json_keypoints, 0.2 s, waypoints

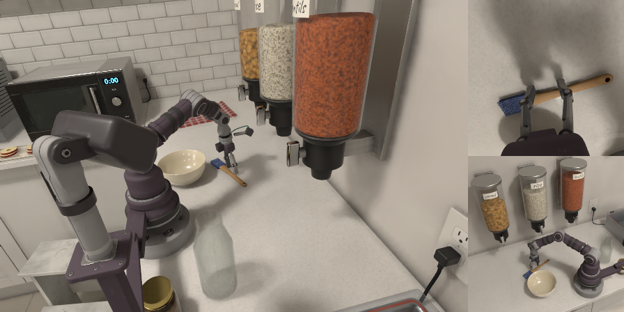R 247 242 17, 9 3 -100, 29 -96 0, 40. Camera 120 -591 542, 14 86 -50, 97 -21 -8
{"arm": {"points": [235.6, 238.6, 136.4, 237.8, 271.2, 17.0, 255.4, 213.4, 16.9]}}

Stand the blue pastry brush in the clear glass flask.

{"arm": {"points": [231.5, 237.3, 141.7, 229.3, 268.3, 22.0, 246.9, 210.5, 21.9]}}
